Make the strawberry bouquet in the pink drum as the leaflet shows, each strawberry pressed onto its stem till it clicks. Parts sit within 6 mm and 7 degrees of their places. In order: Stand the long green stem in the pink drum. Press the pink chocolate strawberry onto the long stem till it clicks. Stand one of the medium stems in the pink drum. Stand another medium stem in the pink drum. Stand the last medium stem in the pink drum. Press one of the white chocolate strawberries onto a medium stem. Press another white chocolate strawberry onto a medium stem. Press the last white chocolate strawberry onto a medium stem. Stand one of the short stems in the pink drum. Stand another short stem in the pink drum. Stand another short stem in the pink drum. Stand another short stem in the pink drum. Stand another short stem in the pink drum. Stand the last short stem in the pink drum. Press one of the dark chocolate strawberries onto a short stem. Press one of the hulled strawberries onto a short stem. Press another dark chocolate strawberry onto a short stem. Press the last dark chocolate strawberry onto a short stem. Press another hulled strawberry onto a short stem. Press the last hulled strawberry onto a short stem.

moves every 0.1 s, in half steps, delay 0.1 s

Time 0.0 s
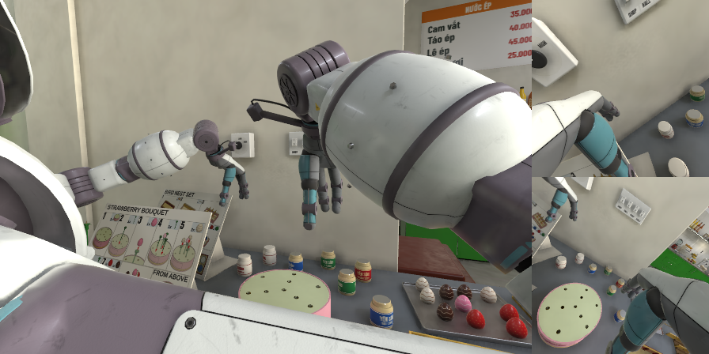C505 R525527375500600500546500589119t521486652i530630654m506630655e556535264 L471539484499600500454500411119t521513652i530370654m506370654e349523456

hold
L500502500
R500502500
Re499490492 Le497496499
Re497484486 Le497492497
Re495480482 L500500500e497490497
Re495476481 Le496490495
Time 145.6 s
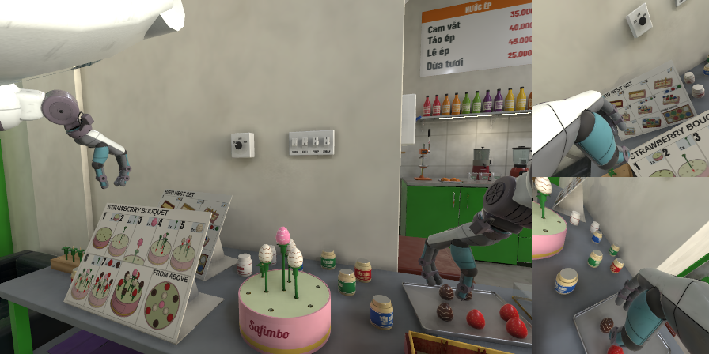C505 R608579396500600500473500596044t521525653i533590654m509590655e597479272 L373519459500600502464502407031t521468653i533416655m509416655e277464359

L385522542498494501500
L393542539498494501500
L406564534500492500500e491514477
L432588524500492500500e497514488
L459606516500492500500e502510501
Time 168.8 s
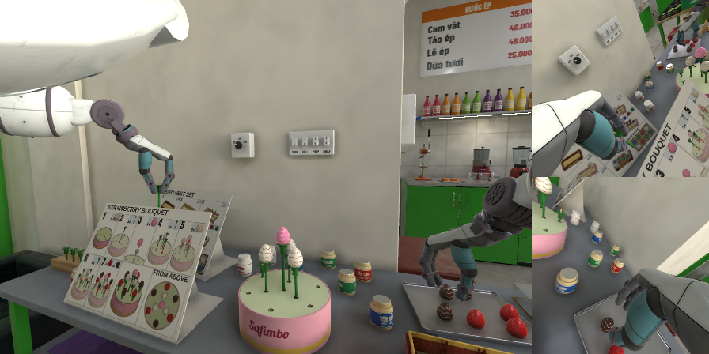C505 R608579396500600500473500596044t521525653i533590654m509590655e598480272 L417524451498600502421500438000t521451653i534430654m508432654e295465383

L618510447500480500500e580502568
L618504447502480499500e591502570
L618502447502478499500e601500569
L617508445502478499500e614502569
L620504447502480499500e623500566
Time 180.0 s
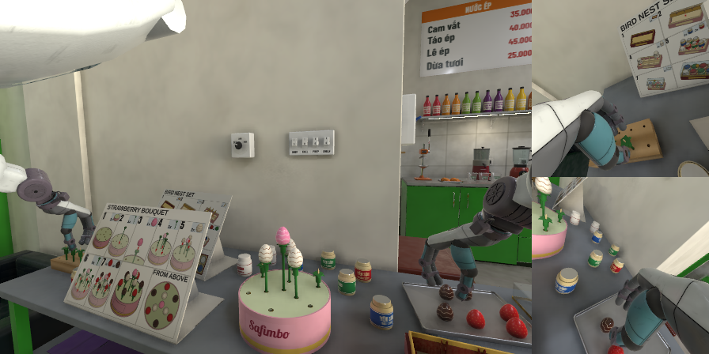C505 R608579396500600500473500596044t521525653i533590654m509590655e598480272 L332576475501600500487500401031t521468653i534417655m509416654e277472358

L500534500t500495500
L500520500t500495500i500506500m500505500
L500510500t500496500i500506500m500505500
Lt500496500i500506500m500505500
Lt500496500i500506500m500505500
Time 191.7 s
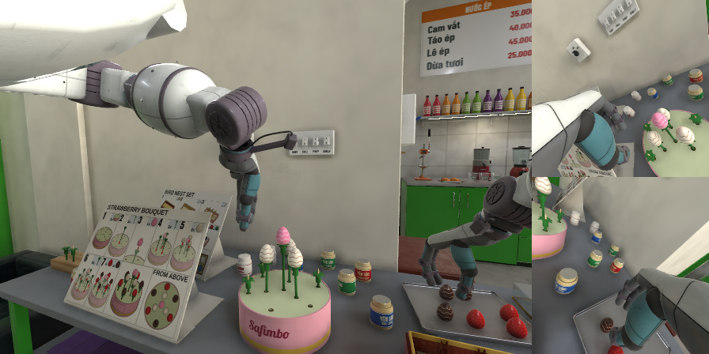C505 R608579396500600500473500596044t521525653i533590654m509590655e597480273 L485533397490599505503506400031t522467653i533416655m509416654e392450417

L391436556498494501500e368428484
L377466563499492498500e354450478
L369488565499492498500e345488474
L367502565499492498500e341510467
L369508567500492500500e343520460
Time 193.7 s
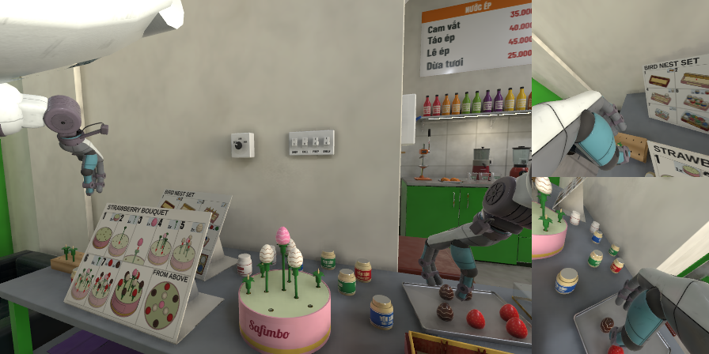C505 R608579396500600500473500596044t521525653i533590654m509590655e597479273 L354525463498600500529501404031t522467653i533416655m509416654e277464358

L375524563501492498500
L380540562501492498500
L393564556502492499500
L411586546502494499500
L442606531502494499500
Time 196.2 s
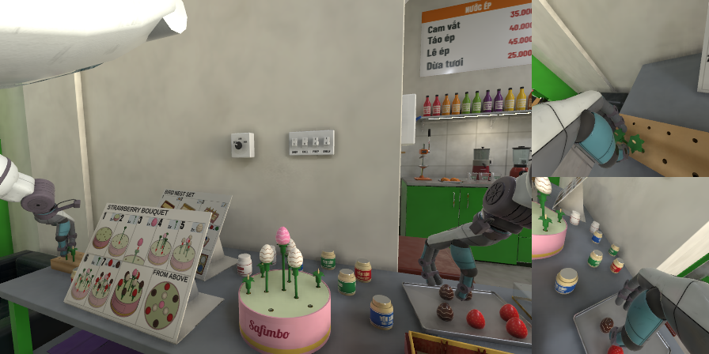C505 R608579396500600500473500596044t521525653i533590654m509590655e598479273 L313584483500600500539500408020t521463653i533423655m509422655e283470367

Lt500496500i500505500m500505500
Lt500496500i500505500m500505500
Lt500496500i500506500m500505500
Lt500496500i500506500m500505500
Lt500496500i500506500m500505500
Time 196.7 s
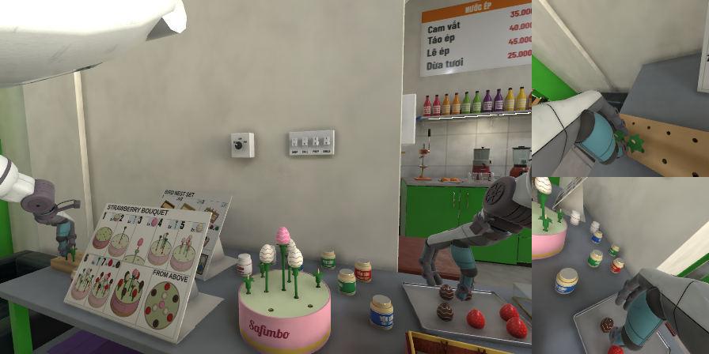C505 R608579396500600500473500596044t521525653i533590654m509590655e598479272 L313584483500600500539500408007t522458653i533430655m509430655e283470367

Lt500497499i500502499m500502499
L500500500t501490496i499504497m500504497
Lt502483494i498507496m500506496
L500498500t502483494m499507496
L500484500i498508497m499508496
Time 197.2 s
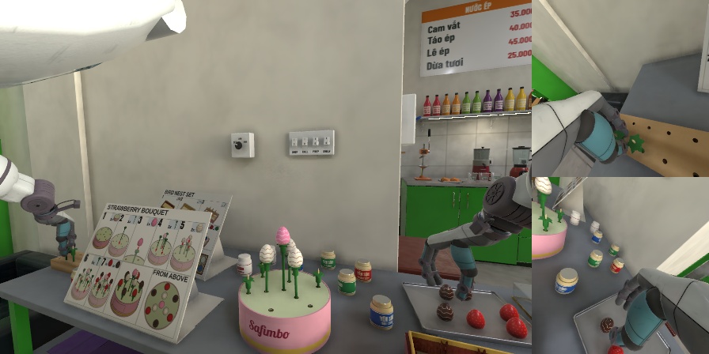C505 R608579396500600500473500596044t521525653i533590654m509590655e598480272 L313584483500600500539500408002t522455652i534433654m509432654e283470367

L502468499t501486496
L500450500t501487496
L500438500
L500428500
L500422500
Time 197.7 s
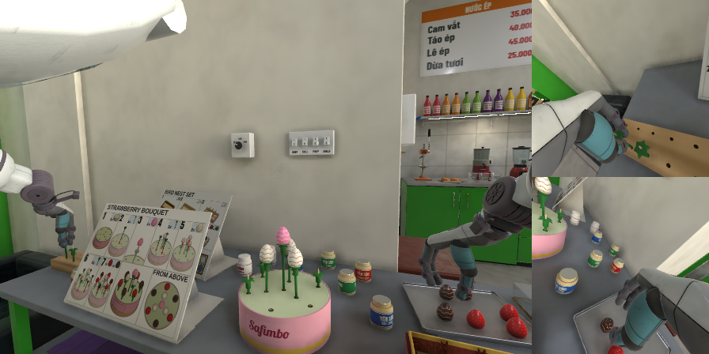C505 R608579396500600500473500596044t521525653i533590654m509590655e598479272 L313574483500600500539500408000t522454652i534434654m509432654e280469363

L498410501
L498398501500502500500
L500390500500508500500
L500388500500512500500
L504384499500514500500
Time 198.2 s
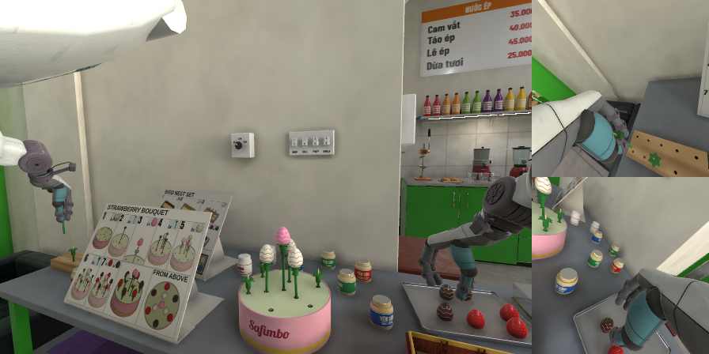C505 R608579396500600500473500596044t521525653i533590654m509590655e598480272 L313550483500600501537500407000t522454652i534434654m509432654e275467355

L509380495500516500500
L533382484500518500500
L562390470500518500500
L597414453500520500500
L625438441500520500500
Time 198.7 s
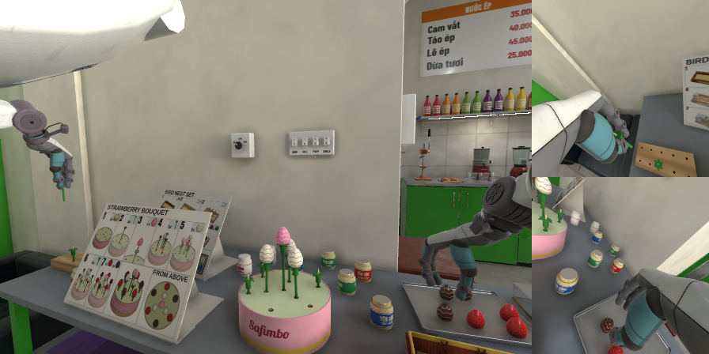C505 R608579396500600500473500596044t521525653i533590654m509590655e598480272 L319519480500600502523501403000t522454652i534434654m509432654e272466350

L641466434498520501500
L647484431498522501500
L647496431499522498500
L646502431499522498500
L648502430499520498500e525480549
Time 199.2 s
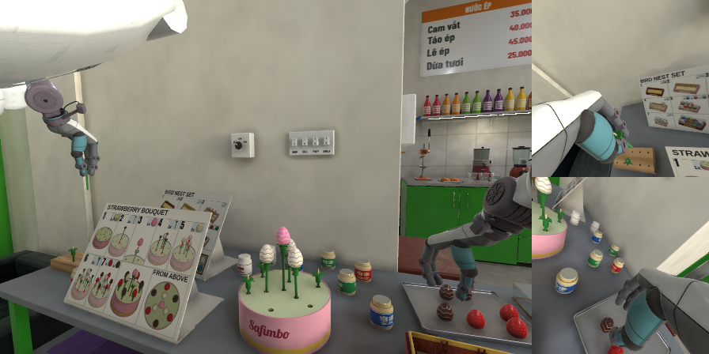C505 R608579396500600500473500596044t521525653i533590654m509590655e598480272 L354510463500600503504503400000t522454652i534434654m509432654e274465352

L650502428498520501500e531474558
L650498430500522500500e539468564
L648506428498522499500
L647498431499522498500
L646500429500522500500e570462584
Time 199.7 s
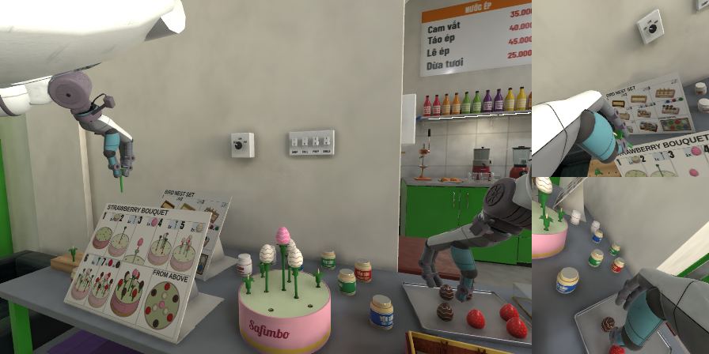C505 R608580396500600500473500596044t521525653i533590654m509590655e598480272 L393510444500600503485503401000t522454652i534434654m509432654e283459367

L646500429500520500500e582458589
L647498431499520498500e594462589
L647498431499522498500e608462587
L646502429500522500500e619462586
L646498429500522500500e628464582
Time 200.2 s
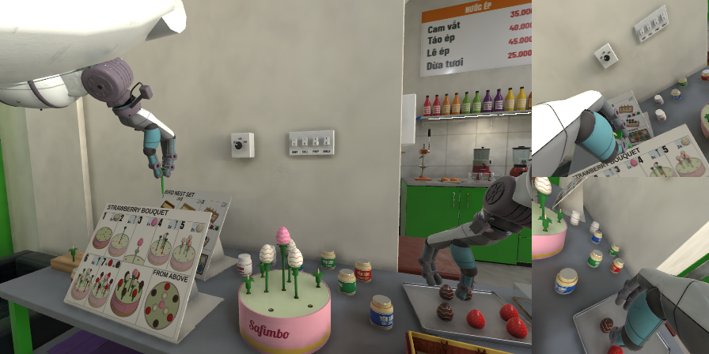C505 R608579396500600500473500596044t521525653i533590654m509590655e598480273 L431509426500600504466504406000t522454652i534434654m509432654e306448391

L646498429500520500500e639468577
L644498429500520500500e646472566
L646498429500522500500e652476556
L645498427499522498500e654476543
L643502427499520498500e656484534
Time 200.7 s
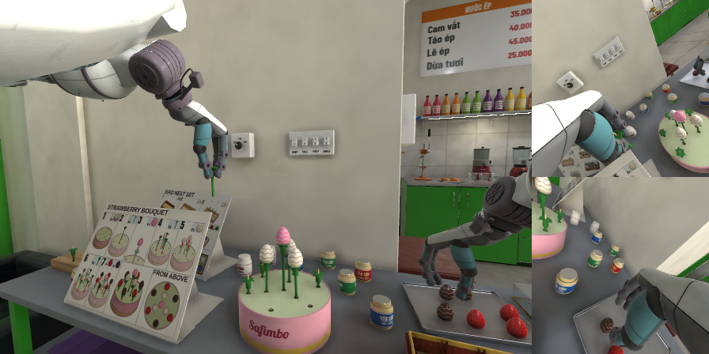C505 R608579396500600500474500596044t521525653i533590654m509590655e598479272 L470509407500600505449504414000t522453652i534434654m509432654e344440410

L644502429502520499500e657490523
L640514430502522499500e656502513
L635538434501522498500e645518506
L621566442499520498500e630540504
L590600457499520498500e599562503
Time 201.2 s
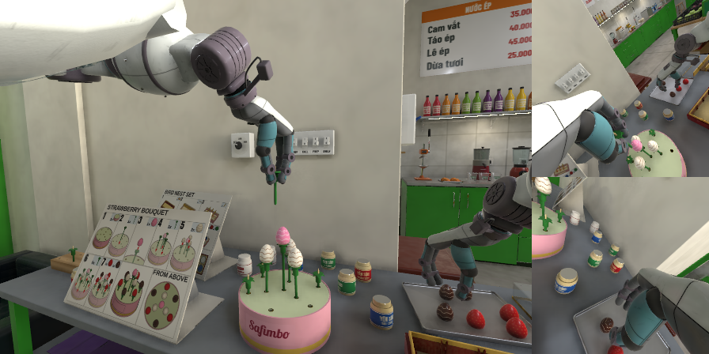C505 R608579396500600500473500596044t521525653i533590654m509590655e597479273 L507513389500600505434504425000t522453652i534434654m509432654e386438415

L555626476502520499500t500487496e560580508
L524636491501518498500e529588508
L506636498501516498500e510590507
L499620502e502580506
L497600505e502568501
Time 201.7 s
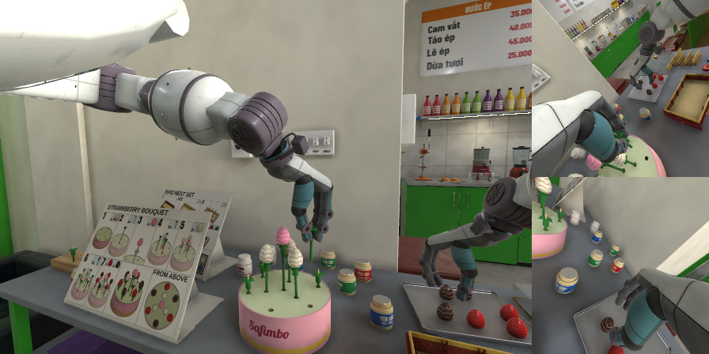C505 R608579396500600500473500596044t521525653i533590654m509590655e598480272 L522544382500600506422503438000t522453652i534434654m509432654e403457417

L497576503
L497550503
L497524503
L498510501
hold
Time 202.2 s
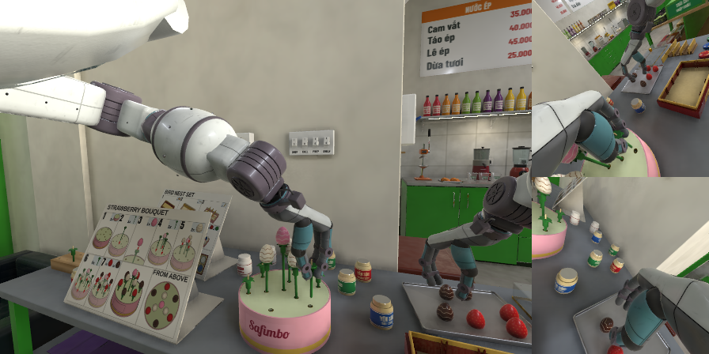C505 R608579396500600500474500596044t521525653i533590654m509590655e598479272 L522561382501600506421504439000t522453652i534434654m509432654e404469417

hold
hold
L498504501
L496508501498500501500
L496512501496502501500
L499510502494500502500
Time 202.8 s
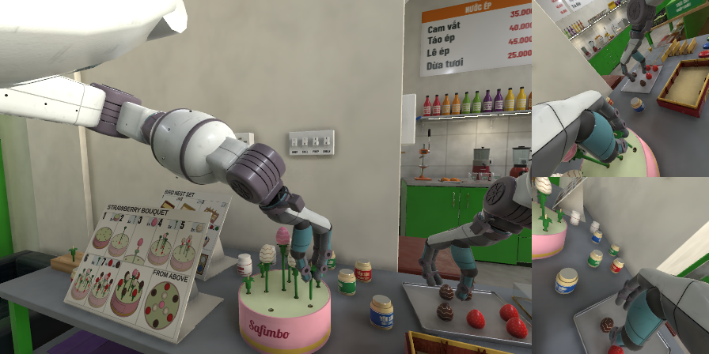C505 R608579396500600500473500596044t521525653i533590654m509590655e598480272 L521562382501600505421504439000t522453652i534434654m509432654e404470417

L500510500496500501500
L500510500
L500512500e502502499
L500512500
L500512500
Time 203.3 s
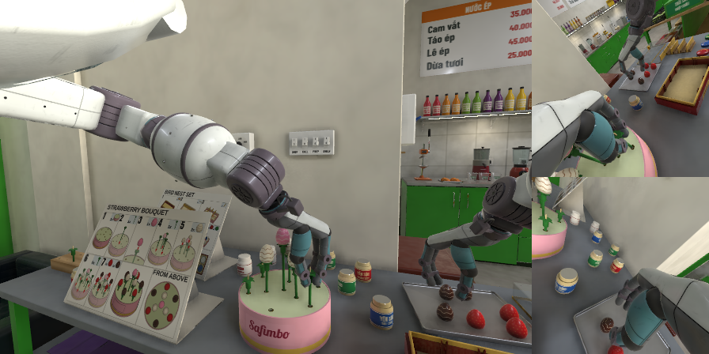C505 R608579396500600500473500596044t521525653i533590654m509590655e598480272 L521565382500600503421502439000t522453652i534434654m509432654e403472417

L500512500
L500510500
L500510500
L500512500
L500512500
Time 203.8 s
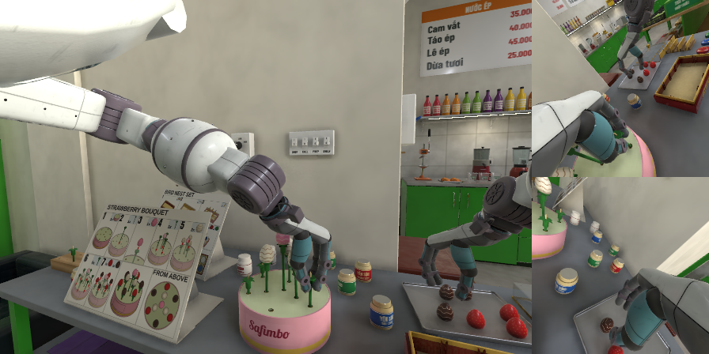C505 R608579396500600500473500596044t521525653i533590654m509590655e598479273 L521568382500600503421502439000t522453652i534434654m509432654e403474416

L500510500
L500510500
L500510500
L500512500
L500512500e504502499
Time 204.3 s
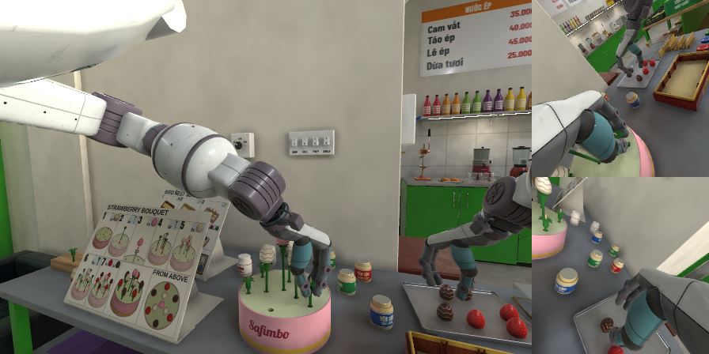C505 R608579396500600500473500596044t521525653i533590654m509590655e598479272 L521571382500600503421502439000t522453652i534434654m509432654e404476416

L500512500
L500510500
L500512500
L500510500
L500510500
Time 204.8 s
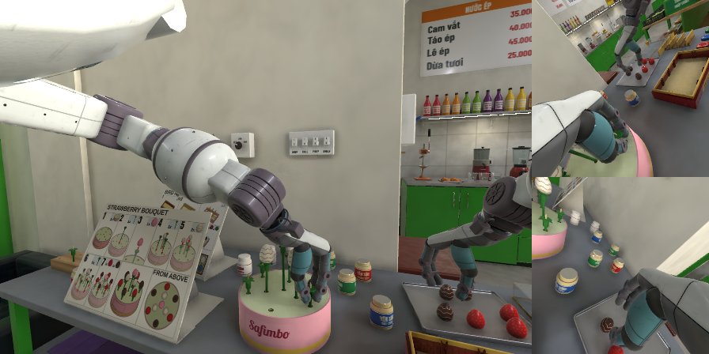C505 R608579396500600500473500596044t521525653i533590654m509590655e598479273 L521574382500600503421502439000t522453652i534434654m509432654e404478416

L500510500
L500510500
L500500500
hold
hold
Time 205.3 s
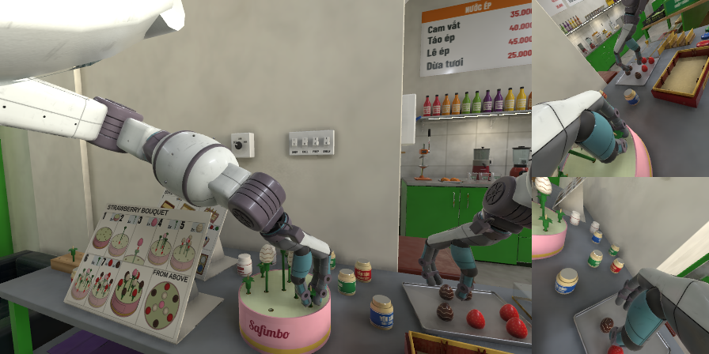C505 R608579396500600500473500596044t521525653i533590654m509590655e597479273 L521575382500600503421502439000t522454652i534434654m509432654e404479416

hold
hold
hold
Lt500488496i498506498
L499502498t500494498i499503499m500504498
Lt500501500i501500500m500500501
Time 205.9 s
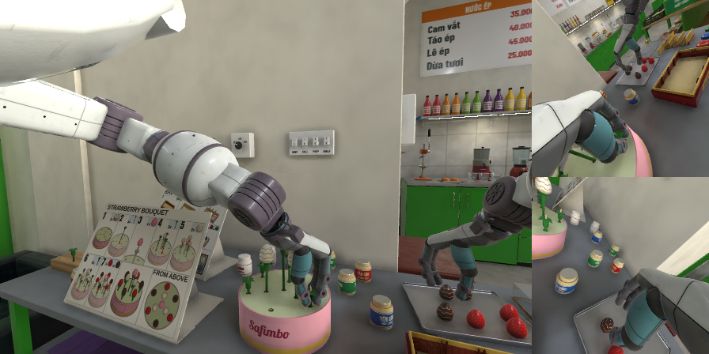C505 R608579396500600500473500596044t521525653i533590654m509590655e598479272 L521575382500600503421502439000t521454652i533434654m509432654e404479416

Li501500500m500499500
Li500499500
Lt500501500i499499500m500499500
L500500500i499498500m500498500
L500490500t500506500i500493500m500493500
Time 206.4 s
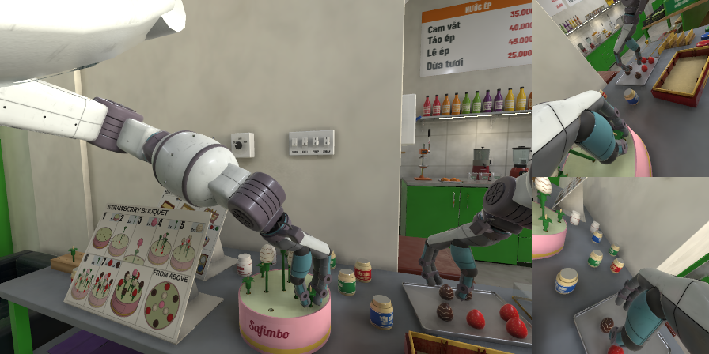C505 R608579396500600500473500596044t521525653i533590654m509590655e597479273 L521575382500600503421502439003t522456652i534432654m508431654e404479416

L500478500t500510500i500489499m500487500
L500464500t500512501i500485500m500483500
L501454502m500490500e497466503
L501434502t500503501i500494501m501497501e497450503
L500414500500498500500e493438504
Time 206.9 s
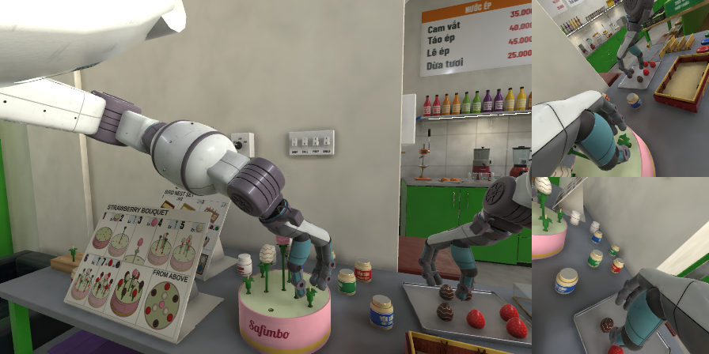C505 R608579396500600500473500596044t521525653i533590654m509590655e598479272 L521567382501600503421502439032t521468653i534416654m508414654e403475416

L494388502501494502500e490424503
L487370506501490502500m500501500e482414501
L462364519501486502500e457408502
L431376535499484504500e428414502
L396408551499482504500e392434502
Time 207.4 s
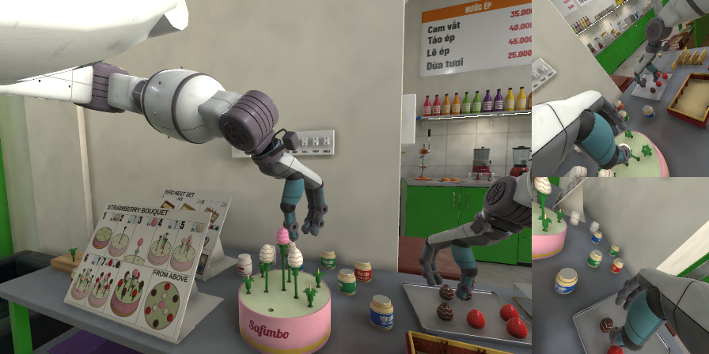C505 R608579396499600500473500596044t521525653i533590654m509590655e597479273 L516536385500600504426502432031t521467654i534416655m509416655e398455417

L373438564499482504500e366454497
L358468570499482504500e350476491
L353484574499480504500e345490482
L353492574502480506500e347498473
L355494573502482506500e345502461
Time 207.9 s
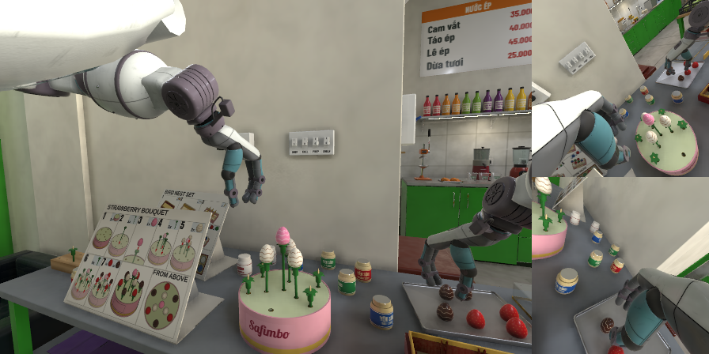C505 R607579396500600500473500596044t521525653i533590654m509590655e598480272 L481524402497600503439501421031t521467654i534416655m509416655e362445416

L352496572500482506500e346506451
L350496572499480504500e347510440
L352498572501480504500e356518433
L355496573501482504500e368520426
L355494573502482506500e375522420
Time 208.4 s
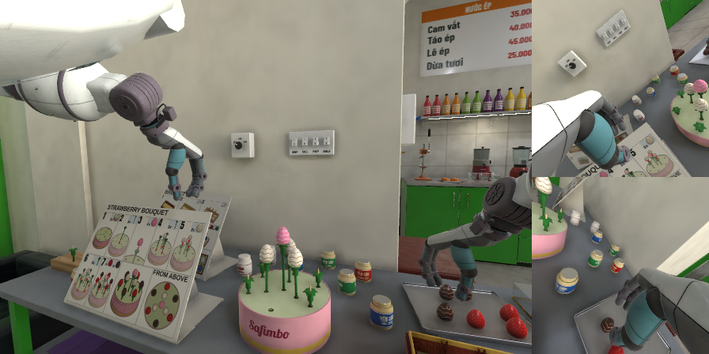C505 R608579396500600500473500596044t521525653i533590654m509590655e597480273 L442522420494600503453500412031t521467654i534416655m509416655e322447401

L354496571500482506500e386526416
L354494571501480504500e398530413
L357494573501480504500e411528415
L354494571501482504500
L354496571501482504500
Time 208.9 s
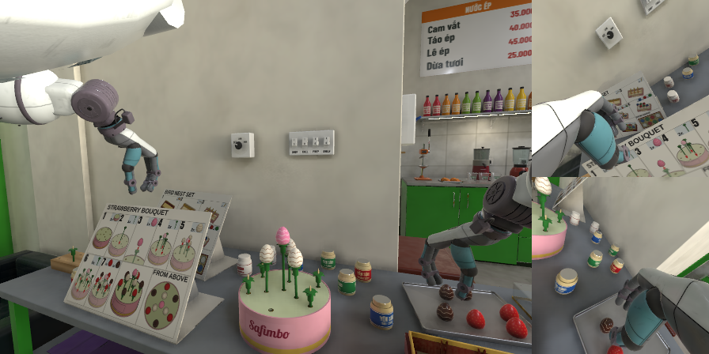C505 R608579396500600500473500596044t521525653i533590654m509590655e597479273 L404520439491600502468499405031t521467654i534416655m509416655e292454379

L354496571501482504500
L357494573501482504500
L357494573502480506500
L356496571502480506500
L356498571501482504500
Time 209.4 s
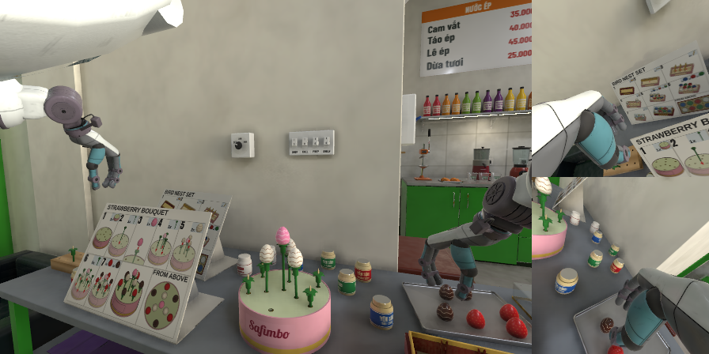C505 R608579396500600500473500596044t521525653i533590654m509590655e597479273 L365519458488599500485498401031t521467654i534416655m509416655e278462360

L358506570503482503500
L362526569503482503500
L373552564501482504500
L400586552502482506500
L433614536504482505500
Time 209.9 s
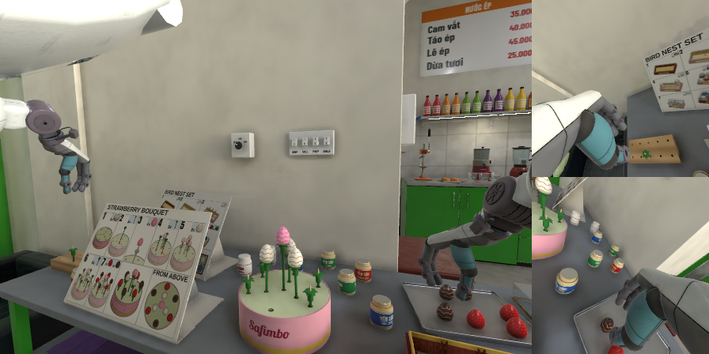C505 R608579396500600500473500596044t521525653i533590654m509590655e597479273 L329527475486599498501498400031t521467654i534416655m509416655e274465353

L466632520504482505500
L490636507503484503500e516504533
L504626501e518502534
L506608500e520504534
L506586498e516504527
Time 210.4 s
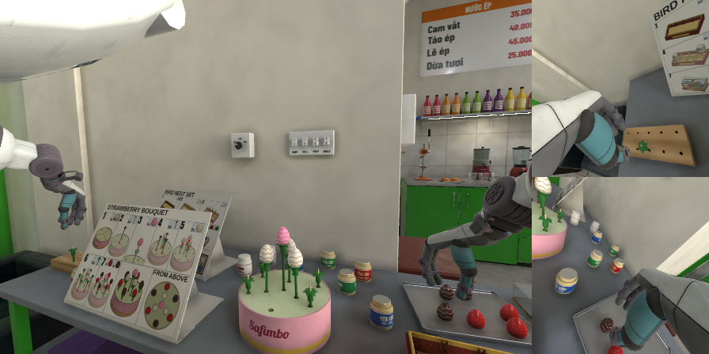C505 R608579396500600500473500596044t521525653i533590654m509590655e597479273 L322559479483599497513499401031t521467654i534416655m509416655e278467359

L504560499
L502530499
L502512499
hold
hold
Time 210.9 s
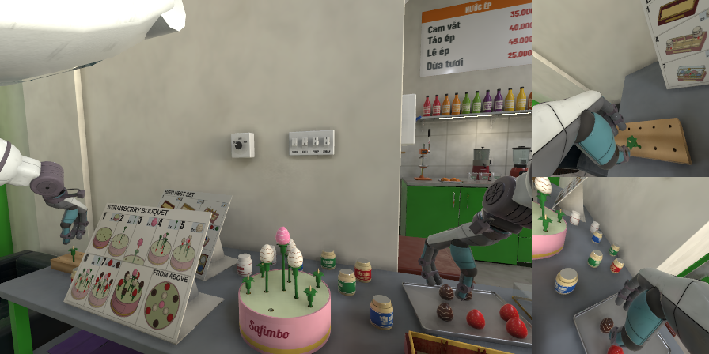C505 R608579396500600500473500596044t521525653i533590654m509590655e597479273 L323570479483599497513500401031t521467654i534416655m509416655e280467364

L500514500501498502500
L501530502
L501544502
L501546502t500497500i500501500m500503500
L500542500t500494500i500505500m500506500
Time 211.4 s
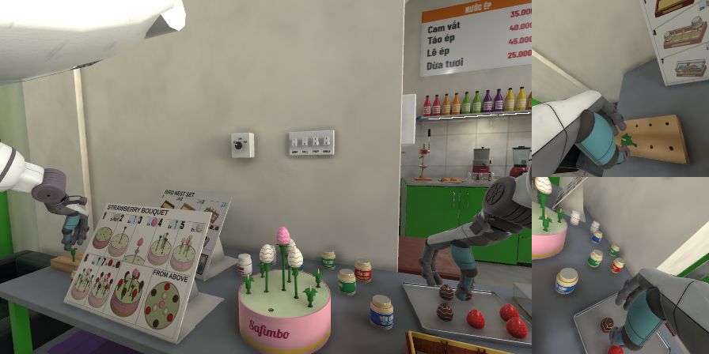C505 R608579396500600500473500596044t521525653i533590654m509590655e597479273 L323578479483598497514500401030t521467654i534416655m509417655e283469367

L500530500
L500518500t500494500i500505500m500506500
L500508500t500495500i500505500m500506500
L500504500t500495500i500505500m500506500
Lt500495500i500505500m500506500
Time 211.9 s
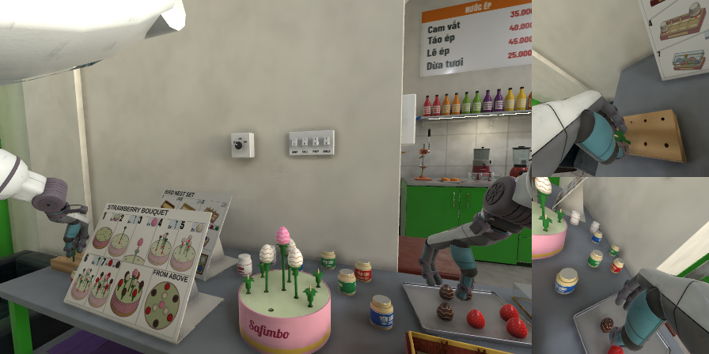C505 R608579396500600500473500596044t521525653i533590654m509590655e597479273 L323583479483598497514500401013t522458654i534424655m509426655e284469369

L500500500t500495500i500505500m500506500
Lt500495500i500505500m500506500
Lt500499499i500505500m500502499
Lt500495498i499502499m500503498
Lt501488496i499504498m499505497
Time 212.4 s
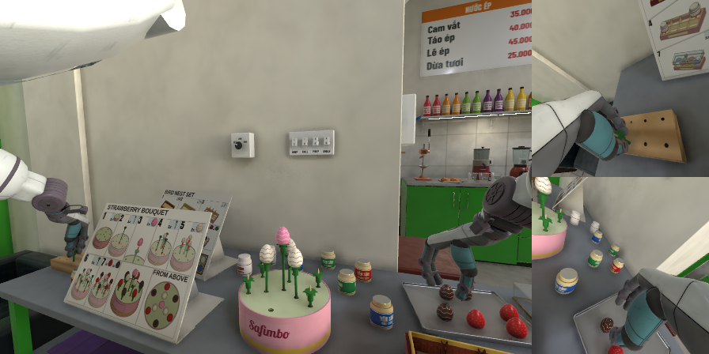C505 R608579396500600500473500596044t521525653i533590654m509590655e597479273 L323583479483598497514500401006t522456654i534429655m509431655e284470369

Lt501481494i498506497m499508496
Lt501482494i499508497m499509496
hold
L500496500
L500484500i498508497
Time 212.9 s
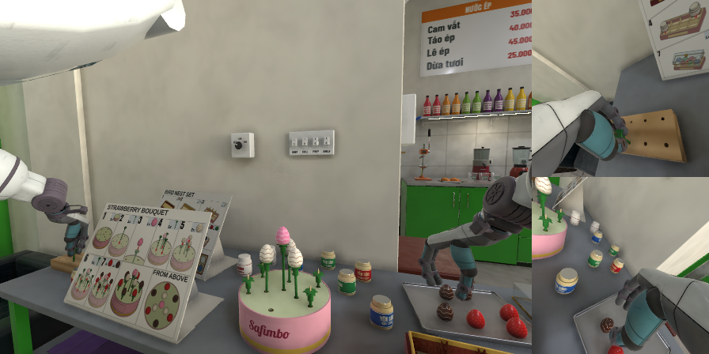C505 R608579396500600500473500596044t521525653i533590654m509590655e597479273 L323583479483598498514500401001t522452653i534429654m509433654e284470369

L500468500
L500452500
L499438498
L500428500
L500422500
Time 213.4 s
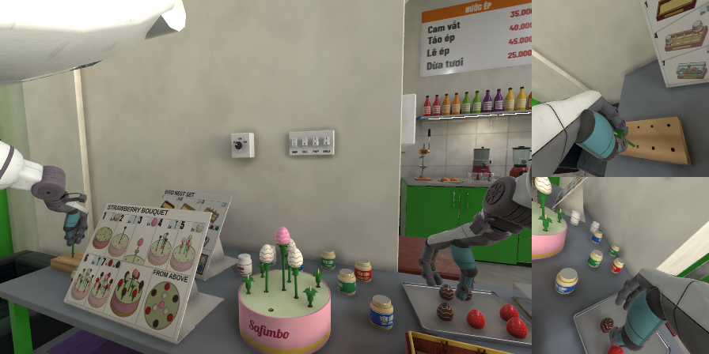C505 R608579396500600500473500596044t521525653i533590654m509590655e597479273 L323571479483598498514500401000t522451652i534429654m509433654e281468365

L502408499
L500394500498502499500
L500388500498510499500
L499386498498518501500
L501384498498522501500
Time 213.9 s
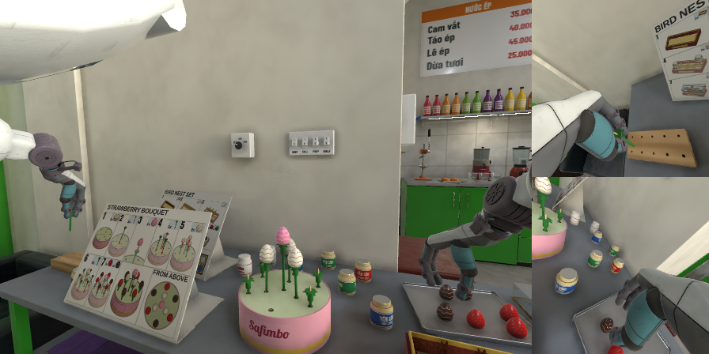C505 R608579396500600500473500596044t521525653i533590654m509590655e597479273 L323542479483599498507500400000t522451652i534429654m509433654e275467355

L509382495498522499500
L531386485498522499500
L556396469499524498500
L584418453499526498500
L604442441498526501500
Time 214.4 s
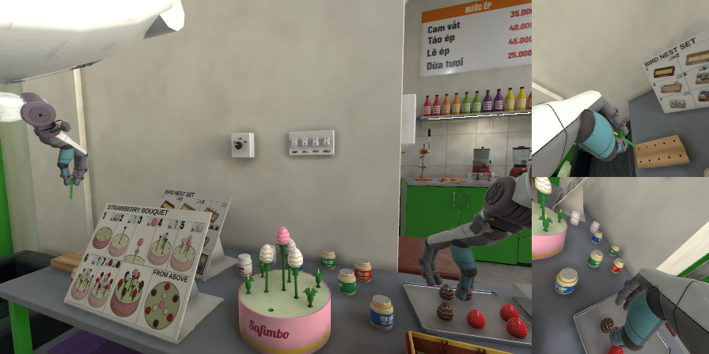C505 R608579396500600500473500596044t521525653i533590654m509590655e597479273 L334514473484599502485499401000t522451652i534429654m509433654e273465351

L619466435498526501500
L624484433498526499500
L626496432497526497500
L628500432497528497500
L628502430497528497500
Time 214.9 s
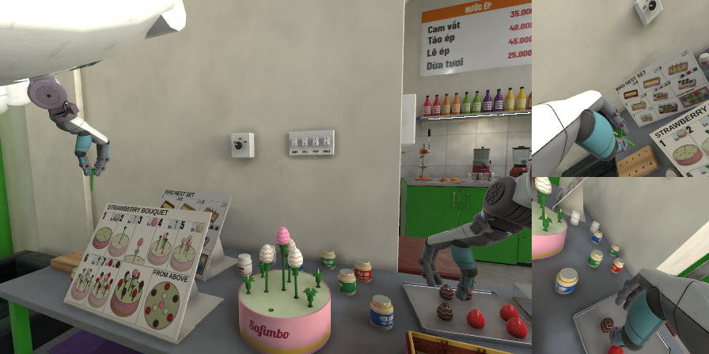C505 R608579396500600500473500596044t521525653i533590654m509590655e597479273 L362509457485599505464499407000t522451652i534429654m509433654e274464353

L628502430498526499500e522482541
L628502430498526499500e527474549
L628500430497528497500e533472551
L632504424497528497500e540476559
L631496429499528496500e547472563
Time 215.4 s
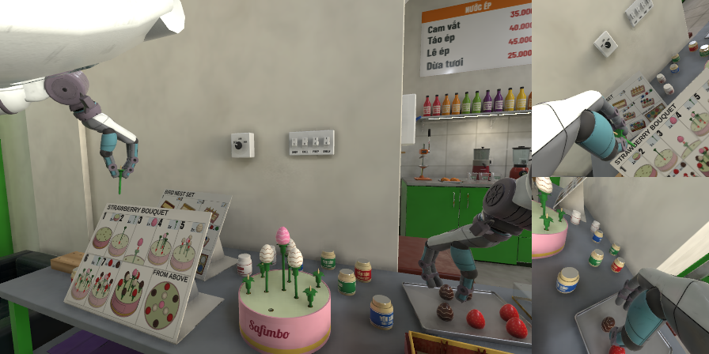C505 R607580396500600500473500596044t521525653i533590654m509590655e597480273 L395509439487599507443498418000t522451652i534429654m509433654e281460364

L626504430497526497500e555470567
L626502430497526497500e564466571
L626500430497526497500t501486495i498509497m499507497
L626504430497528497500
L625504429499528496500e590474574
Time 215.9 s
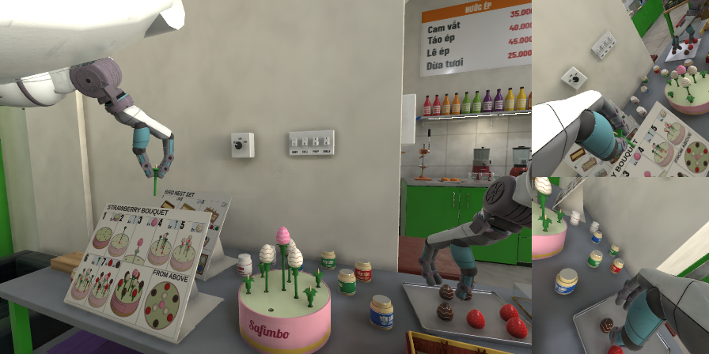C505 R608579396500600500473500596044t521525653i533590654m509590655e597479273 L428509421490599509425498434000t522451652i534429654m509433654e296452382

L626500430499526496500e600470573
L626500430499526496500e610472570
L626500430499526496500e617476566
L624500431499528496500e619478559
L624504431499528496500e624484554
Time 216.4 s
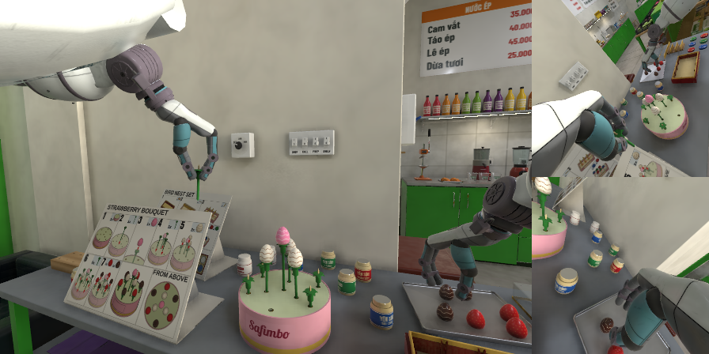C505 R608579396500600500473500596044t521525653i533590654m509590655e597479273 L461509402494599510411499454000t522451652i534429654m508433654e324444402

L624512433499526496500e628492548
L620524434499526496500e629504542
L611550439499526496500e621524536
L595574448499526496500e604546530
L569598464500526494500e573566523
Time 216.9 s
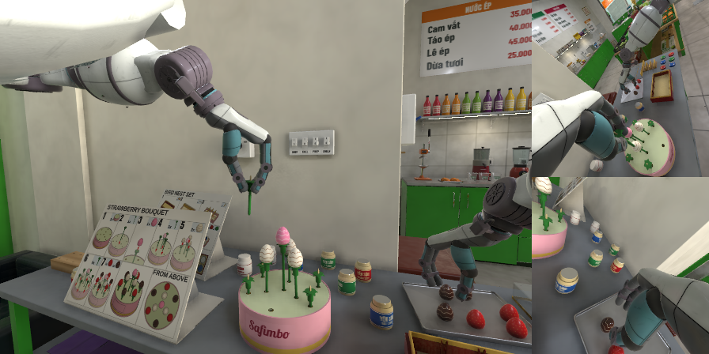C505 R608579396500600500474500596044t521525653i533590654m509590655e597479273 L494519384498599511402500479000t522451652i534429654m508433654e363445416

L541620478500526494500e542582517
L516628491498524494500e515590510
L504626501499520496500e502586506
L497616503499512496500i498510496m500506497e498582501
L497602503e498574499
